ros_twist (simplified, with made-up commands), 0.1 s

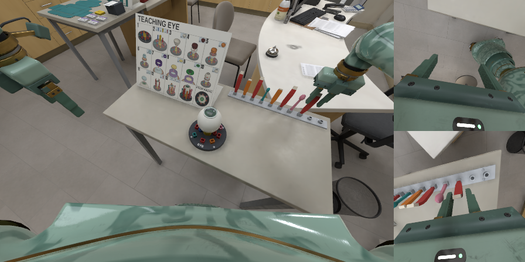R 539 -442 99, 0 0 -100, -41 -91 0, 29. L 383 360 220, -1 0 -100, -42 -91 1, 96. Base. Camera 159 3 478, 52 2 -86, 4 -100 0

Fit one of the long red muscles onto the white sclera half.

right_twist: {linear: {x: -0.002, y: 0.001, z: -0.007}, angular: {x: -0.04, y: 0.01, z: 0.00}}
right_gripper: {position: 0.029}
left_twist: {linear: {x: 0.000, y: 0.000, z: 0.000}, angular: {x: 0.00, y: 0.00, z: 0.00}}
left_gripper: {position: 0.096}
cmd_vel: {linear: {x: 0.000, y: 0.000}, angular: {z: 0.00}}
